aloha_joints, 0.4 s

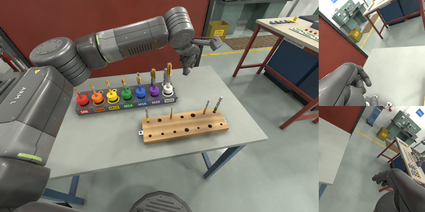R joints -39 87 91 102 92 -102 10, 328 -509 353, 0 0 -100, 100 0 0, 96, tips 15 -12 123, 21 106 124, 4 106 125, -13 107 122, -28 104 102. L joints 98 18 -83 85 66 -72 49, 572 -21 216, 5 -2 -100, -93 36 -5, 13, tips 18 -27 106, 17 -67 108, 6 -43 74, -10 -40 66, -21 -39 59. Torso joints 290. Base. Head 11 46. Camera 91 12 528, 65 13 -75, 18 -98 -1
[1.719, 0.310, -1.447, 1.476, 1.147, -1.254, 0.853, 0.14, 0.018, -0.027, 0.106, 0.017, -0.067, 0.108, 0.006, -0.043, 0.074, -0.010, -0.040, 0.066, -0.021, -0.039, 0.059, -0.686, 1.520, 1.584, 1.787, 1.605, -1.776, 0.169, 1.00, 0.015, -0.012, 0.123, 0.021, 0.106, 0.124, 0.004, 0.106, 0.125, -0.013, 0.107, 0.122, -0.028, 0.104, 0.102, 0.290, 0.000, 0.000, 0.000, 0.183, 0.807]

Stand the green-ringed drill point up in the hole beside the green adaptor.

[1.689, 0.073, -1.455, 1.344, 1.133, -1.196, 0.810, 0.13, 0.018, -0.027, 0.106, 0.017, -0.067, 0.108, 0.006, -0.043, 0.074, -0.010, -0.040, 0.066, -0.021, -0.039, 0.059, -0.685, 1.522, 1.585, 1.787, 1.606, -1.777, 0.171, 1.00, 0.015, -0.012, 0.123, 0.021, 0.106, 0.124, 0.004, 0.106, 0.125, -0.013, 0.107, 0.122, -0.028, 0.104, 0.102, 0.290, 0.000, 0.000, 0.000, 0.184, 0.806]
